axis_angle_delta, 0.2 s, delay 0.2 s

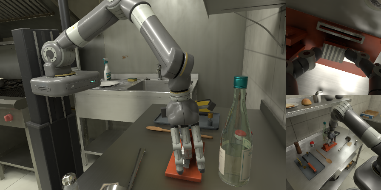R 701 -24 51, 7 10 -99, 45 -89 -6, 43, tips 0 -34 175, 30 96 176, 0 32 177, -30 96 176. Camera 902 -577 389, -53 81 -25, 84 53 -5

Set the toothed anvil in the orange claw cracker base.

position: 0.0 0.0 -0.1; rotation: -0.87 -0.49 -0.05 0.1; gripper: 4.7; thumb: 0.0 -0.3 0.0; index: 0.0 0.0 0.0; middle: 0.0 0.2 0.0; ring: 0.0 0.0 0.0
